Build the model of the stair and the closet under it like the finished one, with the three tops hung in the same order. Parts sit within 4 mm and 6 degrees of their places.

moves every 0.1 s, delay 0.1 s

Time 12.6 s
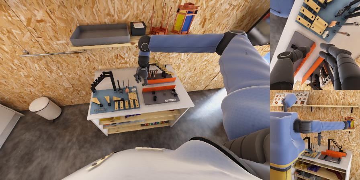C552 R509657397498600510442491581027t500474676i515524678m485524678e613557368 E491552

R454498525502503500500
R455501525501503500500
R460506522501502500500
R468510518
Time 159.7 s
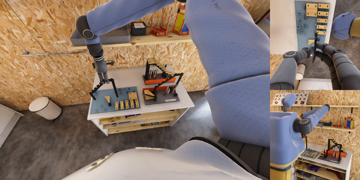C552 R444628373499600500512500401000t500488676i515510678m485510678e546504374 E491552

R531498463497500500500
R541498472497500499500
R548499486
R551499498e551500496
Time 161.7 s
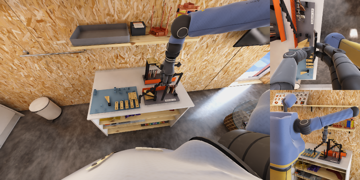C552 R552628370499600496512496401000t500488676i515510678m485510678e646510339 E491552

R551499506e536515465
R551498506e533516465
R550498505e530516466
R549498507500500499500e528517467
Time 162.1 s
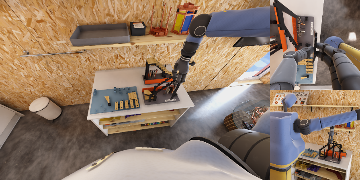C552 R575628373499600496512496401000t500488676i515510678m485510678e662517323 E491552

R549498507e525517468
R546498507e520515472
R534498514e511509485
R520499522e500501501
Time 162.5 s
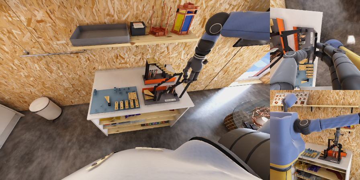C552 R596628376498600496512496401000t500488676i515510678m485510678e673523309 E491552

R502499532e488492518
R489500535e481490528
R483502525e484494524
R482503510e490499515
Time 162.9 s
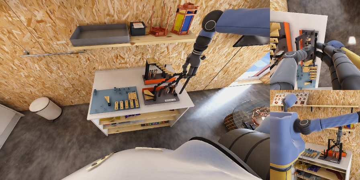C552 R597629390499600495512495401000t500488676i515510678m485510678e668521315 E491552

R487502500e495500507
R492500498
hold
R498499499
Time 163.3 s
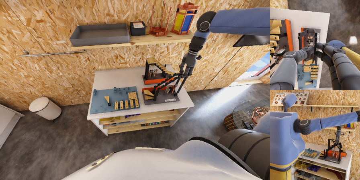C552 R592630391500600496512496401000t500488676i515510678m485510678e665519320 E491552

hold
hold
hold
hold
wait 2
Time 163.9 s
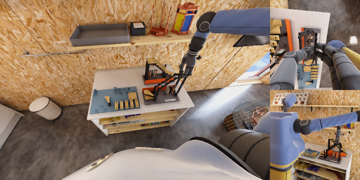C552 R592630391500600496512496401000t500488676i515510678m485510678e665519320 E491552

hold
R497500498500500501500
R495501497
R495502497500500501500
R496502498
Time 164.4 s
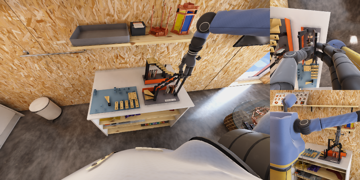C552 R591631391499600496512496401000t500488676i515510678m485510678e665520320 E491552

R498503498
R499504498
R500504498
R499503499
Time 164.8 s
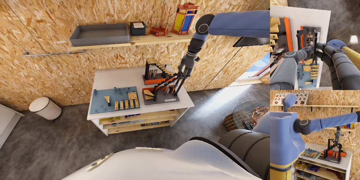C552 R591633390498600496512496401000t500488676i515510678m485510678e665521320 E491552

R499504499
R499504499
R499504498
R499504498
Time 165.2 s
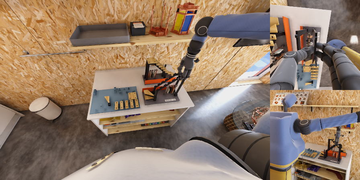C552 R591636390498600495512496401000t500488676i515510678m485510678e665522321 E491552

R499503498
R499503498
R499504498
R499504499501501501500
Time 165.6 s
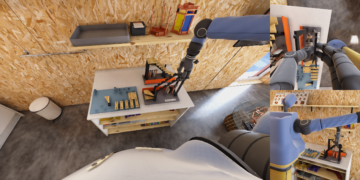C552 R591638390498600496512496401000t500488676i515510678m485510678e665523321 E491552

R499503499
R499501498500500500500
hold
hold
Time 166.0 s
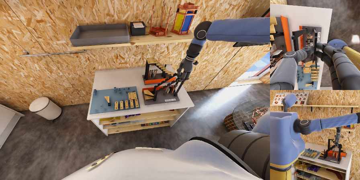C552 R591640390498600496511496401000t500488676i515510678m485510678e666524321 E491552

Rt500514493i500489495m500488495
Rt500503499i500497499m500497499
Rt500499500i500501500m500501500
Rt500498500i500502500m500502500
Rt500497500i500503500m500503500
Rt500497500i500503500m500503500
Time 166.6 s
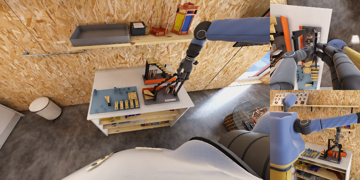C552 R591640390498600496511496401005t500485676i515513678m485513678e666524321 E491552

hold
Ri500503500m500503500
Rt500499500
hold
hold
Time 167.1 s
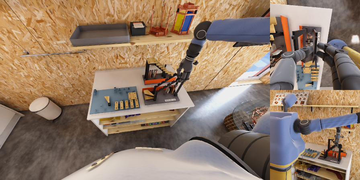C552 R591640390498600496511496401011t500483676i515516678m485516678e666524321 E491552

R499488499t500498500i500502500m500502500e500494498
R499479499t500490500i500510500m500510500
R497474499t500482500i500518500m500518500
R494475499500501500500t500476500i500524500m500524500
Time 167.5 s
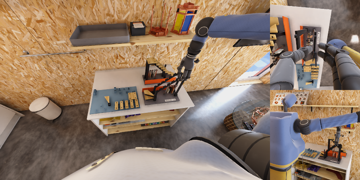C552 R591635390498600496511496401023t500477676i515522678m485522678e666521320 E491552

R487481499500502500500t500473500i500527500m500527500
R479489499500504499500t500475500i500525500m500525500
R468499499500508499500
R459508499500512500500e480496524
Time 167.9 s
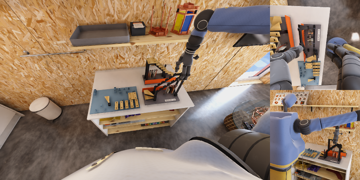C552 R584628391498600497506497400085t500445677i515552678m485553679e663518322 E491552

R455515499500516500500e477500528
R454519499500520500500e477505529
R454523498500522501500e475508529
R455524499501522501500
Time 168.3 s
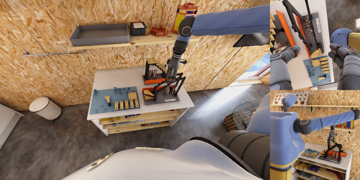C552 R564636391498600497479496402094t500441677i515557678m485557678e653517335 E491552

R456526499501523500500
R456526499501523500500
R456527499501522501500e469516528
R457527499501522501500
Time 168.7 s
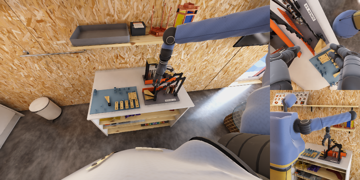C552 R545648391497600498447497415094t500441676i515557678m485558678e639522349 E491552

R458528498500522500500
R458529499500522500500
R458529499501522500500e468522523
R459529499501522501500e466523521
